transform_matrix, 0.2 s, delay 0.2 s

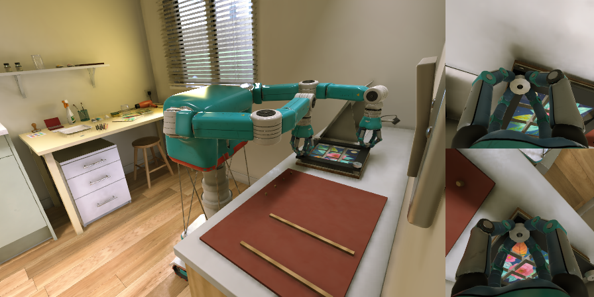R 418 71 60, 0 0 -100, 25 97 0, 23, tips 0 -19 122, 18 0 122, 0 18 122, -18 0 122. L 653 257 60, 0 0 -100, 84 -54 0, 25, tips 0 19 122, 19 0 122, 0 -19 122, -19 0 122. Base. Camera 625 -843 472, -51 77 -38, 85 52 -8
right matrix: -0.968 0.252 -0.003 0.418 0.252 0.968 0.004 0.071 0.004 0.003 -1.000 0.060; gripper: 0.023; thumb: 0.000 -0.019 0.122; index: 0.018 0.000 0.122; middle: 0.000 0.018 0.122; ring: -0.018 0.000 0.122
left matrix: 0.543 0.840 0.000 0.653 0.840 -0.543 0.002 0.257 0.002 -0.001 -1.000 0.060; gripper: 0.025; thumb: 0.000 0.019 0.122; index: 0.019 0.000 0.122; middle: 0.000 -0.019 0.122; ring: -0.019 0.000 0.122
base: 0.000 0.000 0.000

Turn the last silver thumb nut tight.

right matrix: -0.375 0.927 -0.002 0.417 0.927 0.375 0.006 0.070 0.006 0.000 -1.000 0.060; gripper: 0.009; thumb: 0.000 -0.009 0.117; index: 0.004 -0.002 0.115; middle: 0.000 0.004 0.115; ring: -0.005 -0.002 0.116
left matrix: 0.998 0.062 -0.002 0.654 0.062 -0.998 0.004 0.257 -0.002 -0.004 -1.000 0.060; gripper: 0.010; thumb: 0.000 0.011 0.118; index: 0.005 0.002 0.115; middle: 0.000 -0.007 0.117; ring: -0.006 0.002 0.116
